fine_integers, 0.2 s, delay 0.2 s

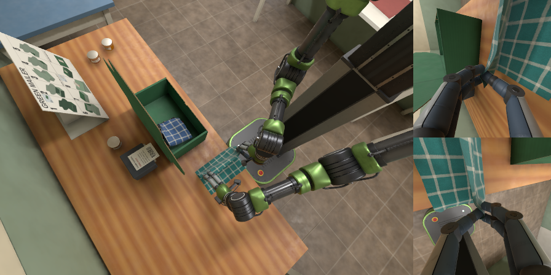R 415 -75 88, 3 -47 -88, -1 -88 47, 0, tips 0 -6 147, 12 7 148, -12 4 147. L 612 -74 87, 0 -85 -53, 0 53 -85, 0, tips 0 7 146, 12 -4 148, -12 -4 148. Base. Camera 765 -51 934, -28 -19 -94, -79 60 12
41455,-7506,8783,26505,16,484,0,0,-605,14673,1152,669,14818,-1151,416,14672,61226,-7383,8739,16,-27467,15227,0,0,702,14615,1151,-360,14759,-1152,-383,14786,0,0,0

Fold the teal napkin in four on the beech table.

41475,-3878,5441,26272,17,444,7,0,711,14088,1151,-435,14331,-1152,-417,14296,61267,-3691,5746,55,-27671,14788,51,0,14,14326,1151,111,14466,-1151,278,14487,-5,4,0
